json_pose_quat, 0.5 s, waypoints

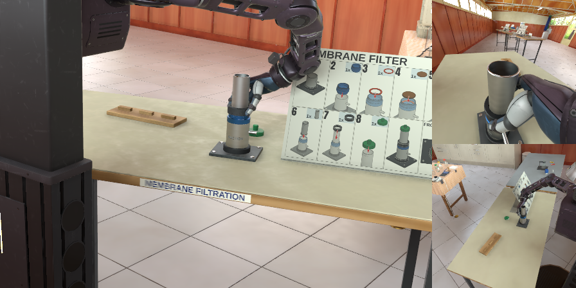R 475 -145 919, -52 25 -82, 43 90 0, 55, tips 12 4 104, 20 72 106, 5 72 106, -8 33 55, -18 32 49. Base. Camera -883 -878 1342, 82 48 -32, 52 -85 5
{"arm": {"position": [0.475, -0.145, 0.919], "rotation": [0.294, -0.208, -0.930, -0.067], "gripper": 0.055, "thumb": [0.012, 0.004, 0.104], "index": [0.020, 0.072, 0.106], "middle": [0.005, 0.072, 0.106], "ring": [-0.008, 0.033, 0.055], "little": [-0.018, 0.032, 0.049]}, "base": [0.000, 0.000, 0.000]}

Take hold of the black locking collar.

{"arm": {"position": [0.473, -0.147, 0.918], "rotation": [0.241, -0.580, -0.756, -0.183], "gripper": 0.039, "thumb": [0.014, 0.020, 0.103], "index": [0.020, 0.066, 0.105], "middle": [0.005, 0.065, 0.104], "ring": [-0.008, 0.034, 0.051], "little": [-0.018, 0.033, 0.046]}}
